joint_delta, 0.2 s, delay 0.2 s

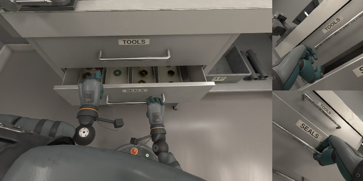R joints -17 7 -36 88 40 26 -41, 380 29 97, 74 27 -62, 58 21 79, 0, tips 16 40 123, 21 48 122, 7 45 122, -11 46 121, -27 56 108. L joints 4 64 -74 136 -67 -93 105, 349 235 236, 73 23 -64, -61 -19 -77, 10, tips 18 -29 106, 18 -65 108, 7 -43 74, -10 -40 66, -21 -39 59. Torso joints 561. Camera 114 19 685, 46 13 -88, 27 -96 0

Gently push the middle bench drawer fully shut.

R620446501392528483495500t507537480i498478486m498494496r501498499l501499500 L499500499498498500503499t500499500i500500500m500500500r500500500l500501499
